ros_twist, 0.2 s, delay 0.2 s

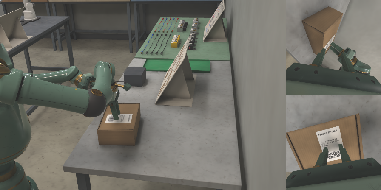R 508 -50 99, 14 -8 -99, -55 -84 -1, 35. L 491 102 131, 30 -92 -26, 30 -16 94, 50. Base. Camera 67 -1192 805, 40 80 -45, 88 -47 -4

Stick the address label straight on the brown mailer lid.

right_twist: {linear: {x: -0.044, y: 0.027, z: -0.036}, angular: {x: 0.00, y: 0.00, z: 0.00}}
right_gripper: {position: 0.035}
left_twist: {linear: {x: 0.000, y: 0.000, z: 0.000}, angular: {x: 0.00, y: 0.00, z: 0.00}}
left_gripper: {position: 0.050}
cmd_vel: {linear: {x: 0.000, y: 0.000}, angular: {z: 0.00}}
